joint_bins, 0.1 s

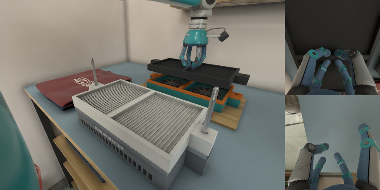R joints 86 44 -59 110 97 -101 121, 398 -115 229, 0 0 -100, 80 -61 0, 20, tips 0 -20 123, 75 0 122, 0 14 124, -32 0 123. L joints 84 40 -79 43 -84 84 -110, 626 309 118, 0 -1 -100, -63 -78 1, 17, tips 0 15 122, 15 0 122, 0 -16 122, -16 0 122. Torso joints 426. Base. Head 47 27. Camera 140 67 248, 61 65 -45, 73 -68 0

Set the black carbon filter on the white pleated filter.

128 128 128 128 128 128 128 42 128 128 128 128 128 128 128 128 128 128 128 128 129 129 128 130 128 129 129 5 128 128 128 128 128 128 128 128 128 128 128 128 128 128 128 128 128 128
